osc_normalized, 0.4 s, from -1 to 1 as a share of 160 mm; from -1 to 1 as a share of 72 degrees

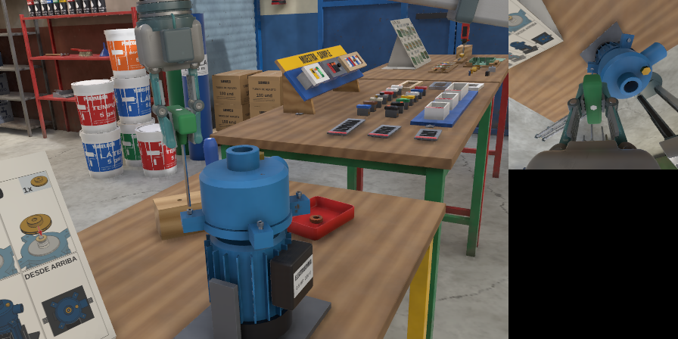R 875 222 311, -3 -2 -100, -59 -80 3, 20. Base. Camera 490 680 451, 50 -81 -31, -86 -51 -5

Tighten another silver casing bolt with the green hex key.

[-0.001, 0.000, -0.035, 0.000, 0.001, 0.392, 0.75, 0.000, 0.000, 0.000]
